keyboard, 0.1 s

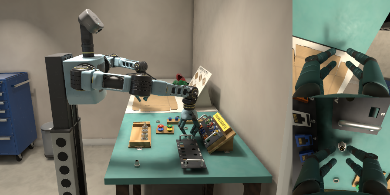R 209 527 1223, 0 100 0, -99 0 -11, 25, tips 19 -20 131, 19 20 131, -19 20 131, -19 -20 131. L -41 450 1646, 0 100 0, -96 0 -28, 24, tips 19 20 131, 19 -20 131, -19 -20 131, -19 19 131. Base. Camera 561, -1 26 97, 100 3 0

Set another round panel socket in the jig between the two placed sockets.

R> f1 x10
